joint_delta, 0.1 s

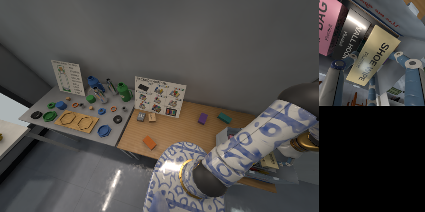R joints 30 39 -40 103 32 48 3, 288 -408 200, -1 -2 -100, 3 -100 2, 81, tips 0 -44 153, 42 26 147, -44 26 148. Torso joints 575. Base. Camera 9 169 848, 55 14 -83, 26 -97 0

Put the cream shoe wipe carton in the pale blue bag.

R503504504504505488495486t500506499i497496500m501498500 B500500500
